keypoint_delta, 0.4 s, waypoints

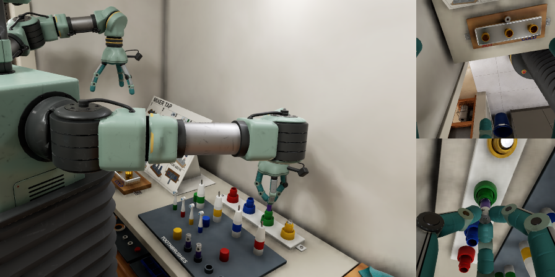R 223 495 870, 3 100 -2, -91 2 -42, 9, tips 0 -14 145, 11 6 145, -9 5 145. L -332 255 1212, 0 100 0, 85 0 -52, 142, tips 0 82 147, 71 -41 147, -71 -41 147. Base. Camera 593, 2 34 94, 100 -7 0

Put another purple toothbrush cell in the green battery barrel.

R500528500492499497508499504t500509496i489492493m510495494 L500500500500500500500500500 B500500500
